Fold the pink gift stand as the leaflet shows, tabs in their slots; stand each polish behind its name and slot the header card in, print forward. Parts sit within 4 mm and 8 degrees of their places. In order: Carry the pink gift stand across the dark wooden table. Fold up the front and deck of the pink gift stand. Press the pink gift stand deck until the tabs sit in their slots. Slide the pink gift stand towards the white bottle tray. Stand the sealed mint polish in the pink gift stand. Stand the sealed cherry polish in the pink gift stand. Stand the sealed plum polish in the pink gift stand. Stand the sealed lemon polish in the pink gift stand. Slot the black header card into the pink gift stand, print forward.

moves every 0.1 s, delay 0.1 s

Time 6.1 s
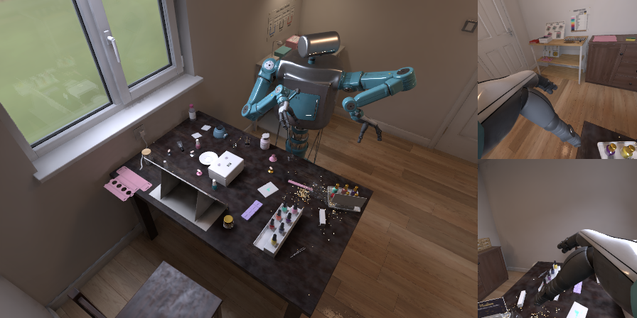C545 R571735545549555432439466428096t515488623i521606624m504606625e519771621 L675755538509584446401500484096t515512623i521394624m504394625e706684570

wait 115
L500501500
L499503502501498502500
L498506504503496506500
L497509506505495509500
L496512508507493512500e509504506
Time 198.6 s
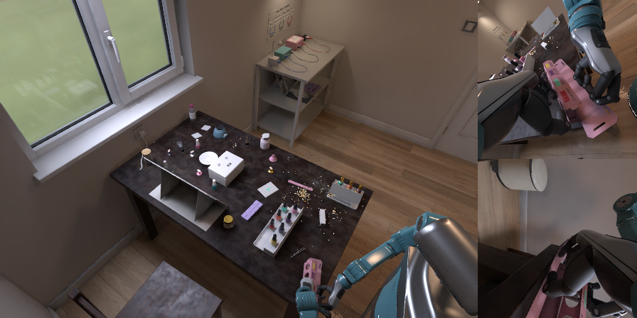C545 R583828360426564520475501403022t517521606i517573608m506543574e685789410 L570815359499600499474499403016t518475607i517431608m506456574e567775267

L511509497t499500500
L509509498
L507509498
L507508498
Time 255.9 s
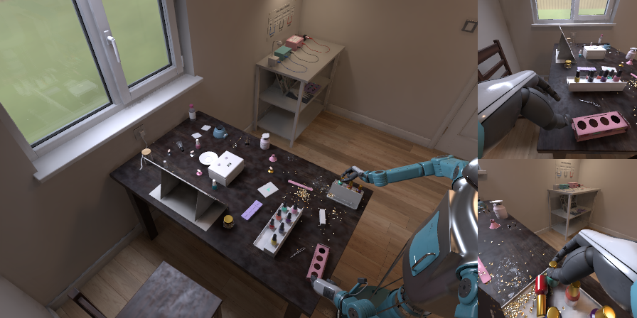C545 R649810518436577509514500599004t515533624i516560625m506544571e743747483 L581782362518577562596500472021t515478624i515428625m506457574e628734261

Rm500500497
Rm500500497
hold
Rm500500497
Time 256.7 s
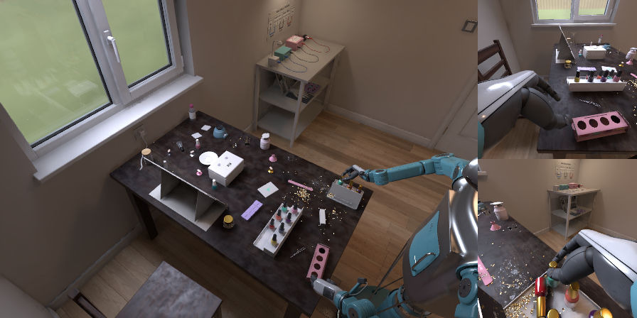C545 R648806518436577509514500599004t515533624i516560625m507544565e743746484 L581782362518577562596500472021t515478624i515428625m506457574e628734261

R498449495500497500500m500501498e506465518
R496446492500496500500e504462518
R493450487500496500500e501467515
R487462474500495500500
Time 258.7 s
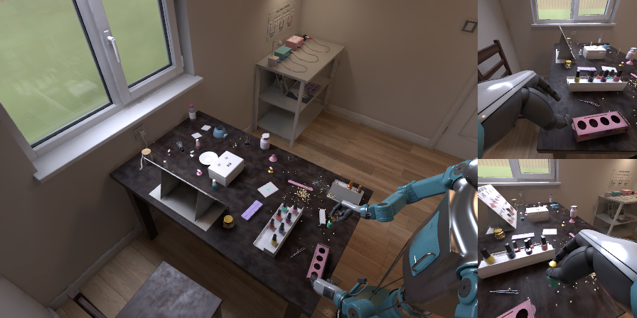C545 R609785432438576482472500596004t516533624i516559625m507545562e703769460 L581782362518577562596500472021t515478624i515428625m506457574e628734261

R478509450500494500500t501513496e474504468
R478510452499494500500e476501469
R479512455499494500500e479500471
R482516461500495500500e484499474
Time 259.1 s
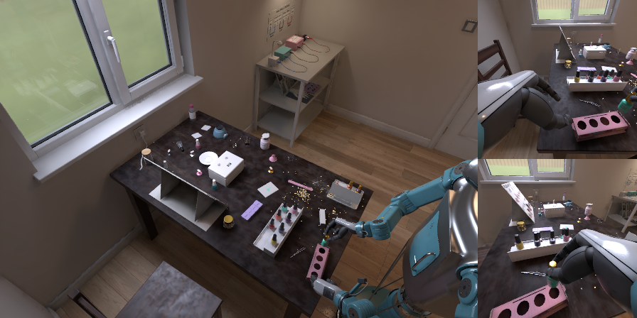C545 R599789411440577476463500593004t516533624i516560625m507545562e692771446 L581782362518577562596500472021t515478624i515428625m506457574e628734261

R485520466500495500500e488499476
R487523470499496500500e490499479
R489524474499497500500e489497485
R493515485e491496493
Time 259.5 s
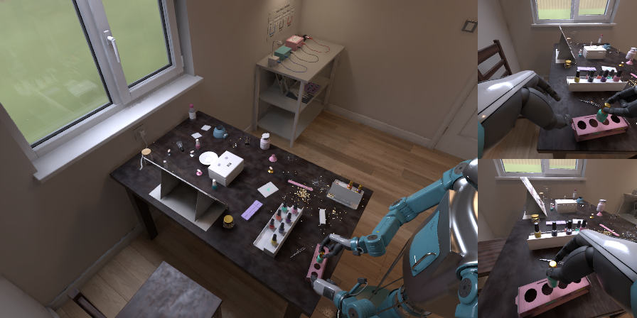C545 R592798396442577472457500590004t516533624i516560625m507545562e686770436 L581782362518577562596500472021t515478624i515428625m506457574e628734261

R498505496500499500500
hold
hold
R500500500
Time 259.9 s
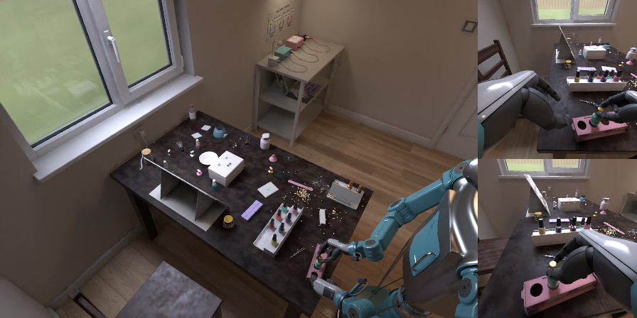C545 R591801394442577472456500590004t516533624i516560625m507545562e683769434 L581782362518577562596500472021t515478624i515428625m506457574e628734261

hold
hold
hold
hold
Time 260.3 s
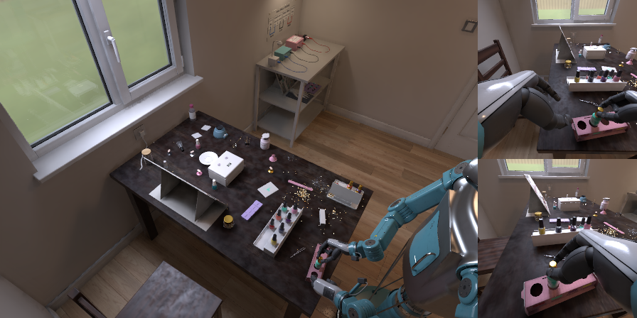C545 R591801394442577472456500590004t516533624i516560625m507545562e683769434 L581782362518577562596500472021t515478624i515428625m506457574e628734261

hold
hold
hold
hold
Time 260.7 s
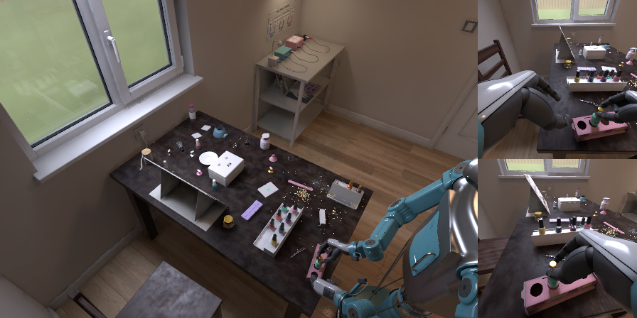C545 R591801394442577472456500590004t516533624i516560625m507545562e683769434 L581782362518577562596500472021t515478624i515428625m506457574e628734261

hold
Rt500513496
hold
hold
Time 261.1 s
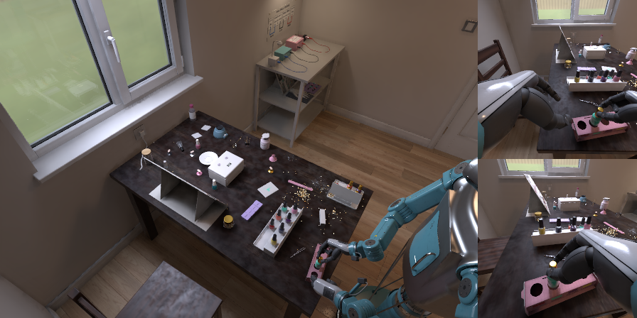C545 R591801394442577472456500590004t516533624i516560625m507545562e683769434 L581782362518577562596500472021t515478624i515428625m506457574e628734261

hold
hold
hold
hold
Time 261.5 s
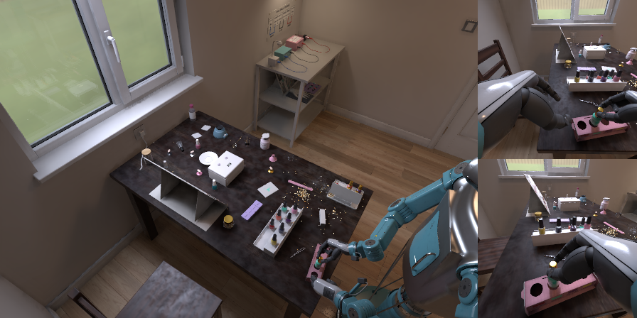C545 R591801394442577472456500590004t515533624i516560625m507545562e683769434 L581782362518577562596500472021t515478624i515428625m506457574e628734261

hold
hold
hold
hold
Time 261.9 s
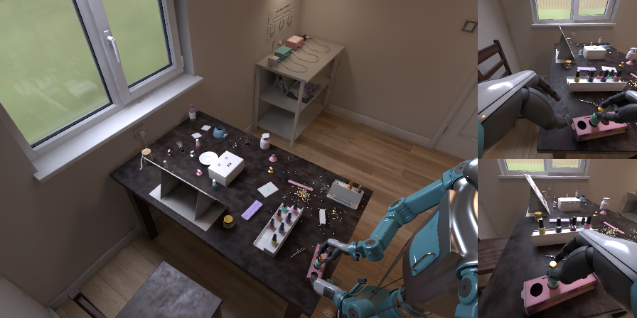C545 R591801394442577472456500590004t515533624i516560625m507545562e683769434 L581782362518577562596500472021t515478624i515428625m506457574e628734261

hold
hold
hold
hold
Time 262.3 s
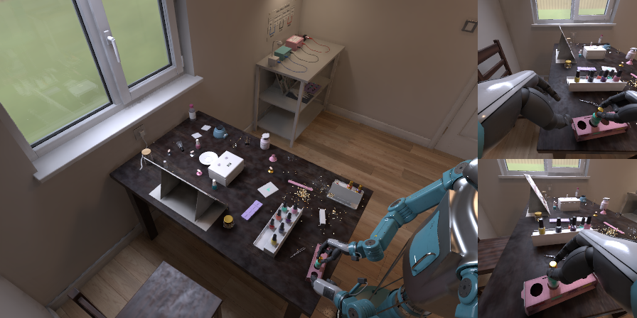C545 R591801394442577472456500590004t515533624i516560625m507545562e683769434 L581782362518577562596500472021t515478624i515428625m506457574e628734261

hold
hold
hold
hold
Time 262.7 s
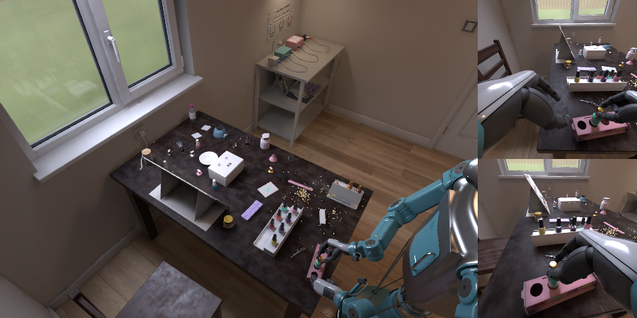C545 R591801394442577472456500590004t515533624i516560625m507545562e683769434 L581782362518577562596500472021t515478624i515428625m506457574e628734261

hold
hold
hold
hold
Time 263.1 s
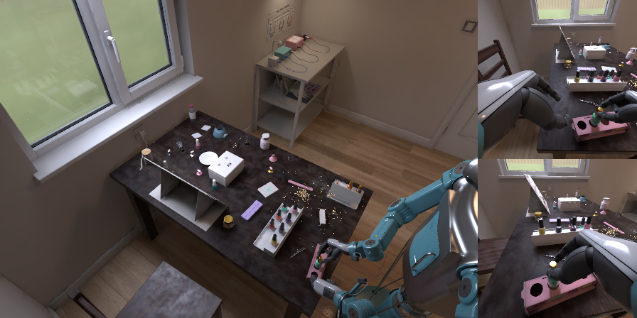C545 R591801394442577472456500590004t515533624i516560625m507545562e683769434 L581782362518577562596500472021t515478624i515428625m506457574e628734261

hold
hold
hold
hold
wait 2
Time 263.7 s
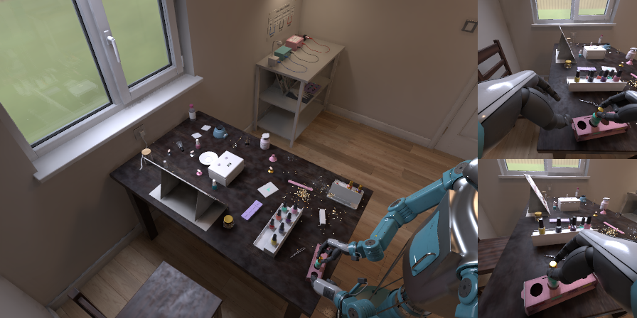C545 R591801394442577472456500590004t515533624i516560625m507545562e683769434 L581782362518577562596500472021t515478624i515428625m506457574e628734261

hold
hold
R500502500
R500504501
R500506500
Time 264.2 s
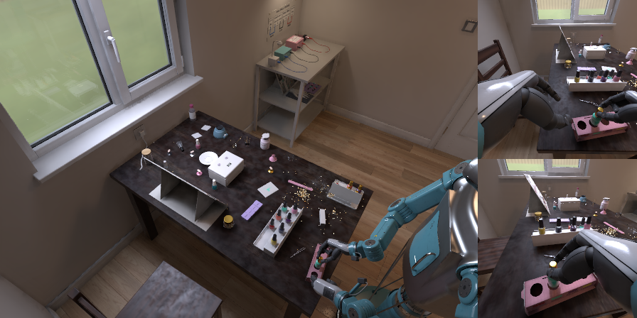C545 R591801394442577472456500590004t515533624i516560625m507545562e683769434 L581782362518577562596500472021t515478624i515428625m506457574e628734261

R500508500
R500511500
R500514500e497499502
R500515499e494497505
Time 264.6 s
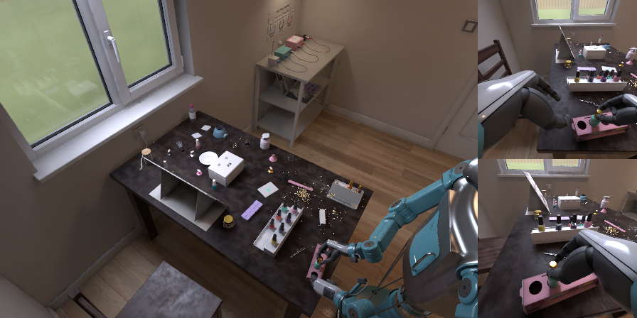C545 R591805394442577472456500590004t515533624i516560625m507545562e684770433 L581782362518577562596500472021t515478624i515428625m506457574e628734261

R500514500e495497503
R500509500
R500503500
hold
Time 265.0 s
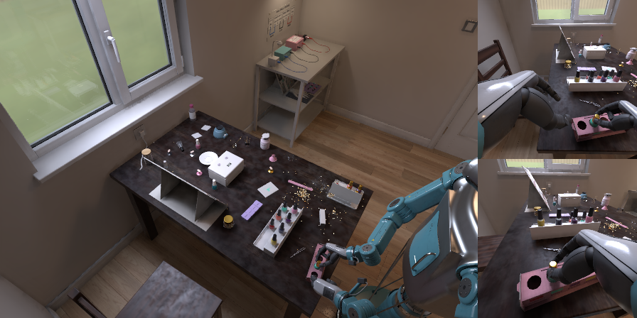C545 R591810394442577472456500590004t515533624i516560625m507545562e682769434 L581782362518577562596500472021t515478624i515428625m506457574e628734261

hold
hold
hold
hold
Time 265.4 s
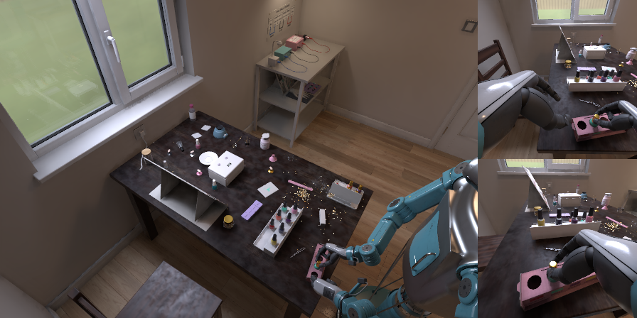C545 R591811394442577472456500590004t515533624i516560625m507545562e682769434 L581782362518577562596500472021t515478624i515428625m506457574e628734261

hold
hold
hold
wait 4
Rt502511497i502490497
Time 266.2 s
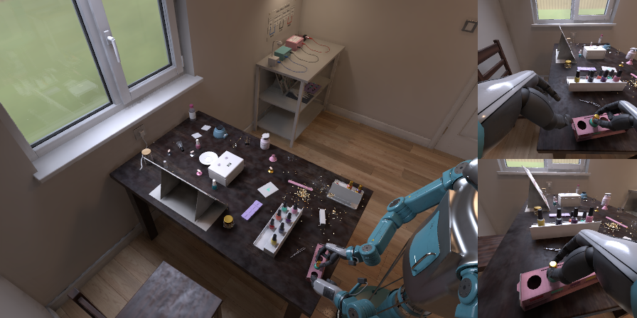C545 R591810394442577472456500590004t515533624i516560625m507545562e682769434 L581782362518577562596500472021t515478624i515428625m506457574e628734261

Rt501505499i501496499
Rt500499500i500501500
hold
Rt500498500i500501500
Rt500498500i500502500
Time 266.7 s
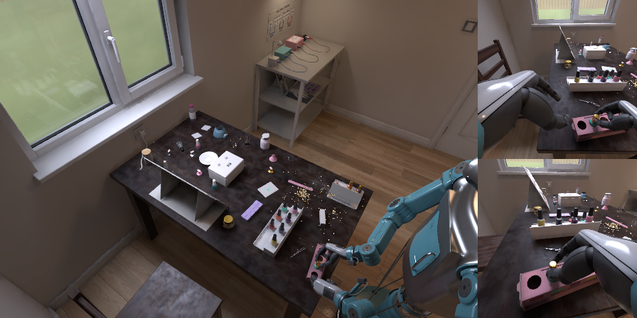C545 R591810394442577472456500590007t515532625i516561626m507545562e682769434 L581782362518577562596500472021t515478624i515428625m506457574e628734261

Rt500496500i499505500m500500501
Rt500491500i499510500m500500502
Rt500487500i499513500m500499507
Rm500499505
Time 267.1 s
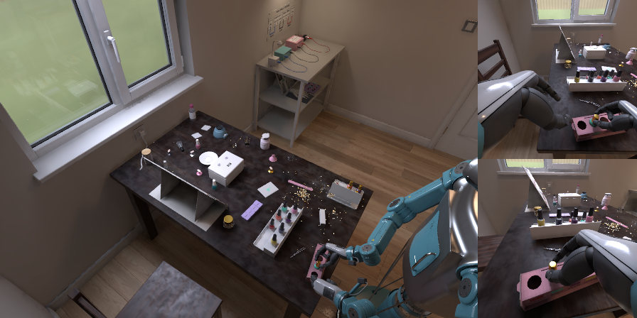C545 R591810394442577472456500590013t515528625i515566626m507545563e682769434 L581782362518577562596500472021t515478624i515428625m506457574e628734261

Rm500499508
hold
Rm500500505
hold
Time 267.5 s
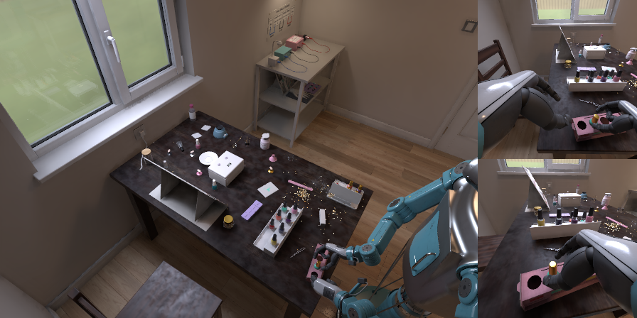C545 R591810394442577472456500590028t515517625i515576626m507543572e682769434 L581782362518577562596500472021t515478624i515428625m506457574e628734261

hold
hold
hold
R503490502
R507476504501499500500
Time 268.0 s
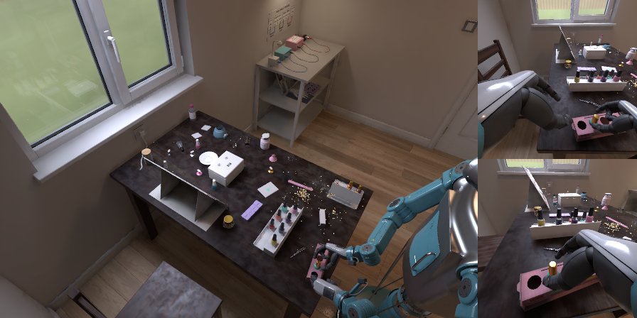C545 R591810394442577472456500590028t515517625i515576626m507544574e682769434 L581782362518577562596500472021t515478624i515428625m506457574e628734261

R509464508502495498500
R509457513504490497500e497493530
R511465527506486495500e500489544
R515479541507484494500e510487554
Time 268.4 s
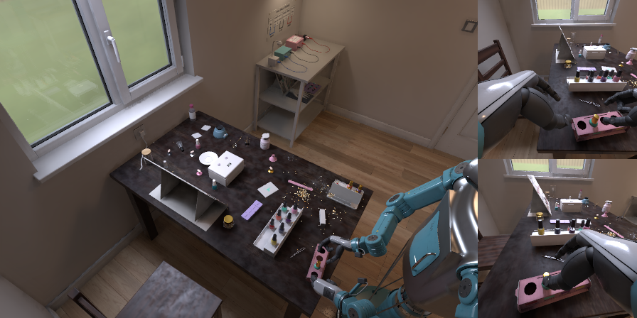C545 R595796397446579470450499586028t515517625i515576626m507544574e683768442 L581782362518577562596500472021t515478624i515428625m506457574e628734261

R517488549507484494500e518483558
R518492551506484494500e522478558
R518494551506484494500e524474556
R518494551506484494500e525470552
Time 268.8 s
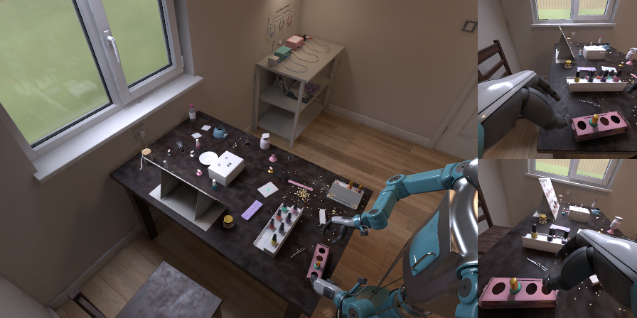C545 R602790416461586467431496572028t515517625i515576626m507544574e689761466 L581782362518577562596500472021t515478624i515428625m506457574e628734261

R518493551507484494500e527466547
R518493551507484494500e528462542
R518494551506484494500
R518494551506484494500
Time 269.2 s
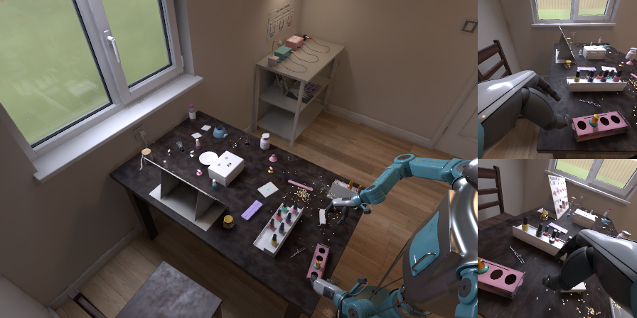C545 R611788438476592469415496553028t515517625i515576626m507544574e701746486 L581782362518577562596500472021t515478624i515428625m506457574e628734261

R518494550506484494500
R518495550506484494500
R518496549506484494500
R519497549506484494500
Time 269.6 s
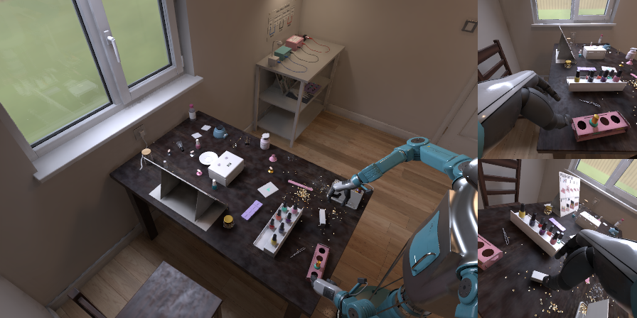C545 R620785460491596473405500531028t515517625i515576626m507544574e713731497 L581782362518577562596500472021t515478624i515428625m506457574e628734261

R520499548506485494500
R520500548506485494500
R520501547506485495500
R520501547506485495500
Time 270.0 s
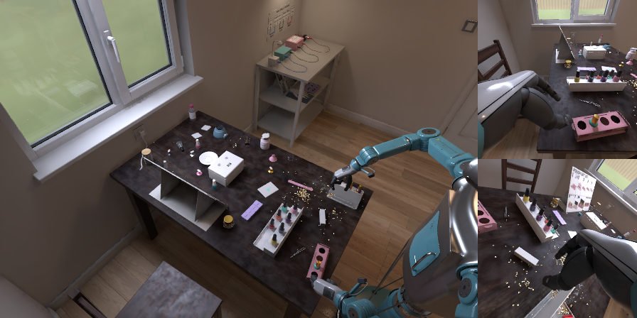C545 R629785481505598482401507510028t515517625i515576626m507544574e721721500 L581782362518577562596500472021t515478624i515428625m506457574e628734261

R521502546506485494500
R521502546507485494500
R520505544506485495500
R518510542506486495500e493499501
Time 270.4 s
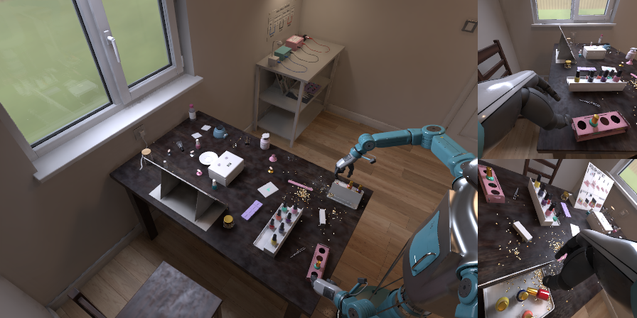C545 R638785502515599493402514489028t515517625i515576626m507544574e723718501 L581782362518577562596500472021t515478624i515428625m506457574e628734261

R512521529505490496500
R505532514503494498500
R500539502
R497538497
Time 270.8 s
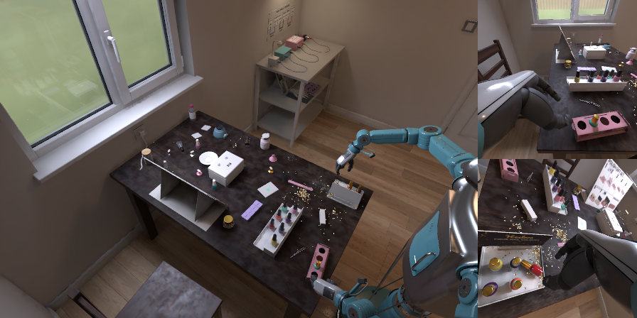C545 R644794515521598501405520475028t515517625i515576626m507544574e720720501 L581782362518577562596500472021t515478624i515428625m506457574e628734261

R498526497
R499510498
hold
hold
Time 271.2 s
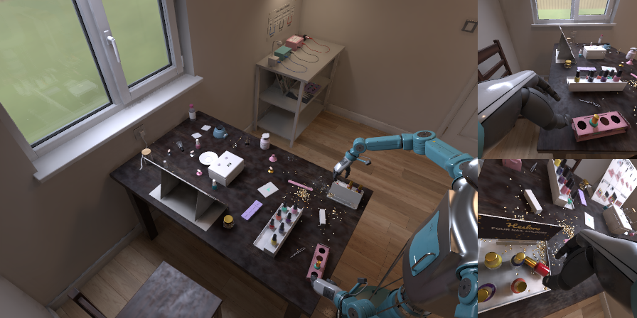C545 R643805514521598502405521475028t515517625i515576626m507544574e717725499 L581782362518577562596500472021t515478624i515428625m506457574e628734261

hold
hold
hold
hold
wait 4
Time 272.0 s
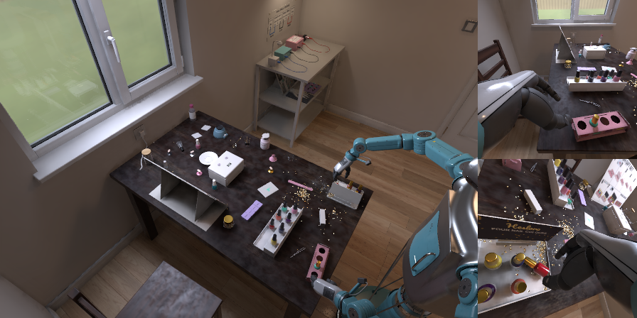C545 R643805514521598502405520475028t515517625i515576626m507544574e717725499 L581782362518577562596500472021t515478624i515428625m506457574e628734261

hold
hold
hold
hold
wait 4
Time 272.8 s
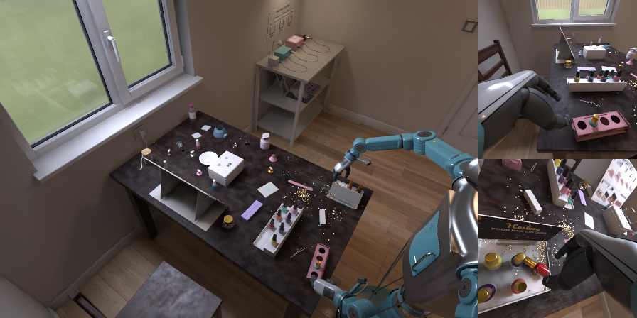C545 R643805514521598502405520475028t515517625i515576626m507544574e717725499 L581782362518577562596500472021t515478624i515428625m506457574e628734261

hold
hold
hold
hold
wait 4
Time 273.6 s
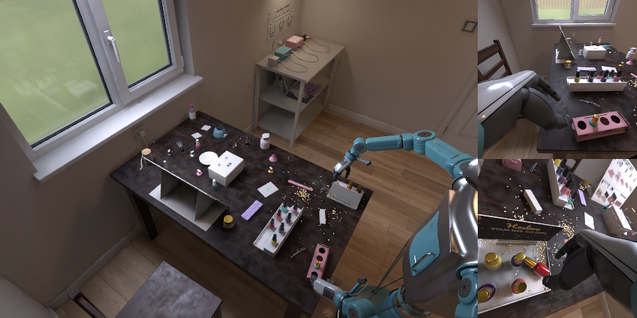C545 R643805514521598502405520475028t515517625i515576626m507544574e717725499 L581782362518577562596500472021t515478624i515428625m506457574e628734261

hold
hold
hold
hold
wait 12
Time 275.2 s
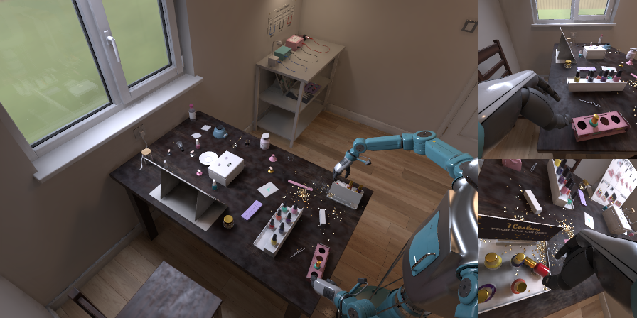C545 R643805514521598502405520475028t515517625i515576626m507544574e717725499 L581782362518577562596500472021t515478624i515428625m506457574e628734261

hold
R500515500500497501500
R500530499499495503500
R501532499
